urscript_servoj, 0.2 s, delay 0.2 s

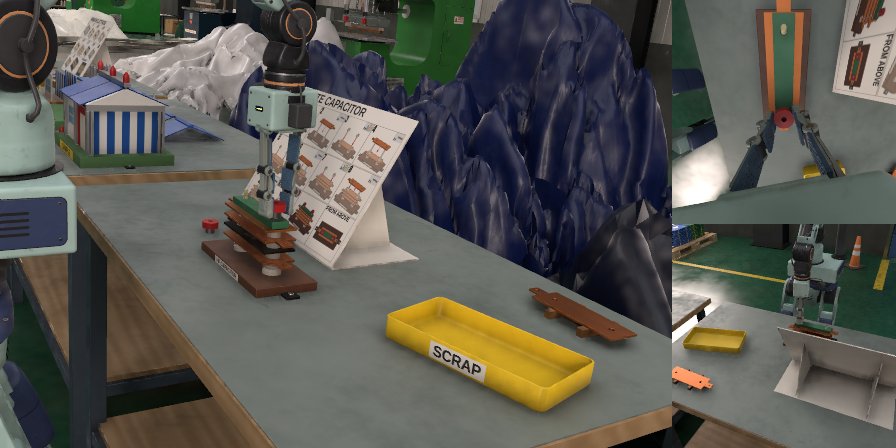R joints -28 29 -18 116 14 37 76, 453 97 137, 0 0 -100, 97 26 0, 30. Torso joints 403. Base. Camera -79 -934 457, 51 81 -29, 86 -51 9
servoj([-0.4913, 0.5076, -0.3165, 2.0247, 0.2511, 0.6420, 1.3225])
rq_move(200)
set_torso([0.403])
set_base([0.000, 0.000, 0.0000])

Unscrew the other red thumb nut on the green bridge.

servoj([-0.2889, 0.4874, -0.0772, 2.0260, 0.0637, 0.6253, 0.5273])
rq_move(255)
